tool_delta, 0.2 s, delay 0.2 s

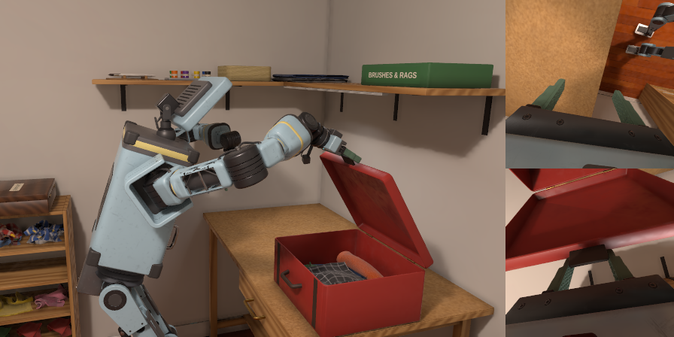R 329 257 1418, 82 50 28, -32 0 95, 60. L -63 476 1874, 14 99 4, -95 14 -27, 88. Base. Camera 767, 0 21 98, 100 -2 0

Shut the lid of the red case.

R495493512500501501497 L500499501500500500500 B489507500
